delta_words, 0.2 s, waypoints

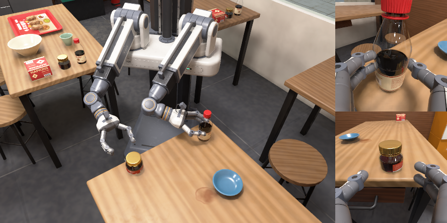R -177 779 623, 58 26 -78, -80 0 -60, 77, tips 0 -48 146, 12 46 146, -12 47 146. L 154 771 711, 94 26 -23, -24 -1 -97, 48, tips 0 33 145, 12 -32 147, -12 -32 146. Camera 833, 0 69 72, 100 -1 0

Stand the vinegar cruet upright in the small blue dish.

R near 1 tipaway 0 open 2t500500500i500500500m500500500 L right 6 up 51 near 23 tipaway 0 close 14t500479494i500519496m500517496
